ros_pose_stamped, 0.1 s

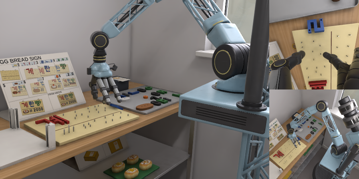R 667 88 83, 0 -1 -100, -96 30 0, 59, tips 0 -42 176, 30 124 157, 0 40 178, -30 124 157. Camera -266 1140 490, 55 -80 -25, -82 -58 3
pose: {position: {x: 0.6674, y: 0.0877, z: 0.0827}, orientation: {x: 0.593, y: -0.805, z: 0.004, w: 0.004}}
gripper: {position: 0.0587}
thumb: {thumb_x: 0.0000, thumb_y: -0.0419, thumb_z: 0.1757}
index: {index_x: 0.0303, index_y: 0.1244, index_z: 0.1570}
middle: {middle_x: 0.0000, middle_y: 0.0401, middle_z: 0.1780}
ring: {ring_x: -0.0303, ring_y: 0.1243, ring_z: 0.1571}

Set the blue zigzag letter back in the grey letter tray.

pose: {position: {x: 0.6646, y: 0.0796, z: 0.0830}, orientation: {x: 0.479, y: -0.878, z: 0.003, w: 0.004}}
gripper: {position: 0.0671}
thumb: {thumb_x: 0.0000, thumb_y: -0.0460, thumb_z: 0.1757}
index: {index_x: 0.0303, index_y: 0.1245, index_z: 0.1568}
middle: {middle_x: 0.0000, middle_y: 0.0438, middle_z: 0.1780}
ring: {ring_x: -0.0303, ring_y: 0.1246, ring_z: 0.1568}
